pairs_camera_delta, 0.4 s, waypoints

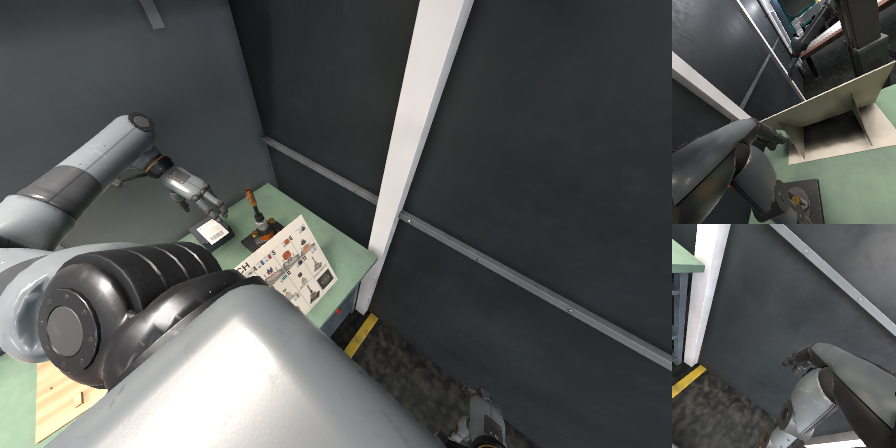R 305 459 544, -1 62 79, 64 -60 47, 96, tips 17 -13 122, 29 106 123, 6 107 125, -18 107 121. L -383 -33 648, 3 63 78, -97 -18 18, 96, tips 17 12 122, 29 -104 124, 6 -107 125, -13 -40 67. Base. Head 40 52. Camera 1595, 0 -62 -78

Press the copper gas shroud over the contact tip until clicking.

done
